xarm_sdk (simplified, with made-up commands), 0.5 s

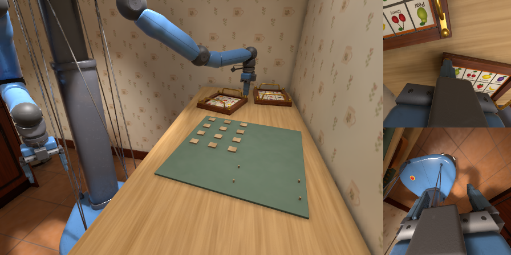R 158 -215 753, 0 1 -100, 0 -100 -1, 94. L 205 818 858, 0 1 -100, 29 -96 -1, 0. Base. Camera 946 -206 1233, -69 57 -44, 63 77 0
right.set_servo_cartesian([158.0, -214.8, 753.1, -179.6, -0.1, 0.0])
right.set_gripper_position(850)
left.set_servo_cartesian([204.7, 817.7, 857.9, -179.4, -0.4, 16.8])
left.set_gripper_position(0)
base.move(0.0, 0.0, 0.0)

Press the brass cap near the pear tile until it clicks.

right.set_servo_cartesian([159.2, -210.5, 754.9, -180.0, 0.0, 0.0])
left.set_servo_cartesian([204.8, 818.1, 860.6, -180.1, 0.0, 16.8])
left.set_gripper_position(217)
base.move(0.2, 0.7, 0.0)
